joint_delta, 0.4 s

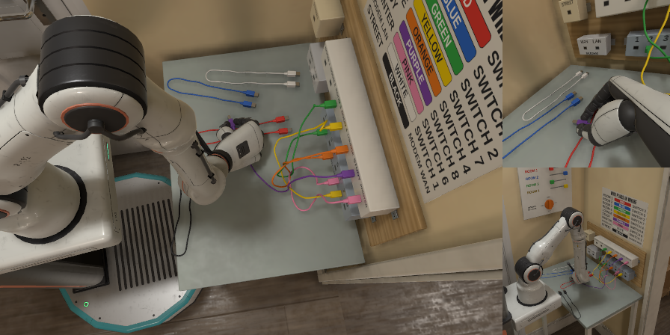R joints 5 45 133 -40 -61 77, 496 173 19, -10 68 -73, 99 11 -3, 0, tips 22 51 177, 23 80 178, 9 63 91, -14 59 81, -31 59 73. Torso joints 556. Camera 451 -270 920, 7 32 -95, 97 -24 -1

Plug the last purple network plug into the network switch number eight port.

R530441528453519529500t500506498i501495498m500501497r500502499l501501500
